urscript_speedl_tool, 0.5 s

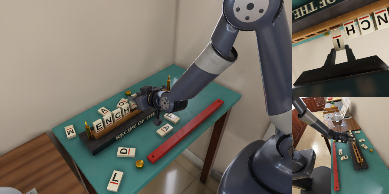R -61 498 628, -61 42 67, -74 -2 -67, 33. Camera 626, -2 62 78, 100 3 0

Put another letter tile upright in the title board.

speedl(in_tool([0.022, -0.001, 0.011, 0.00, 0.00, 0.01]), a=5)
rq_move(205)
